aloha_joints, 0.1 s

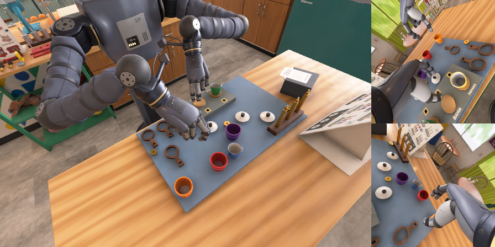R joints 71 33 -54 94 61 -81 20, 613 -116 190, 0 0 -100, 86 50 0, 64, tips 15 7 124, 24 86 125, 6 86 125, -10 40 66, -21 39 59. L joints 69 33 -66 126 51 -88 53, 455 32 148, 0 0 -100, -87 50 0, 56, tips 15 -10 125, 24 -81 125, 6 -81 125, -10 -40 66, -21 -39 60. Torso joints 699. Base. Camera 860 -269 589, -54 32 -78, 61 78 -10
[1.200, 0.577, -1.160, 2.195, 0.892, -1.532, 0.924, 0.58, 0.015, -0.010, 0.125, 0.024, -0.081, 0.125, 0.006, -0.081, 0.125, -0.010, -0.040, 0.066, -0.021, -0.039, 0.060, 1.234, 0.577, -0.936, 1.645, 1.062, -1.413, 0.352, 0.67, 0.015, 0.007, 0.124, 0.024, 0.086, 0.125, 0.006, 0.086, 0.125, -0.010, 0.040, 0.066, -0.021, 0.039, 0.059, 0.699, 0.000, 0.000, 0.000]

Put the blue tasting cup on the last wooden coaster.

[1.225, 0.700, -1.105, 2.123, 1.004, -1.446, 0.771, 0.53, 0.015, -0.013, 0.125, 0.024, -0.080, 0.125, 0.006, -0.080, 0.125, -0.010, -0.040, 0.065, -0.021, -0.039, 0.059, 1.228, 0.491, -0.974, 1.549, 1.007, -1.366, 0.347, 0.67, 0.015, 0.007, 0.124, 0.024, 0.086, 0.125, 0.006, 0.086, 0.125, -0.010, 0.040, 0.065, -0.021, 0.039, 0.060, 0.700, 0.000, 0.000, 0.000]
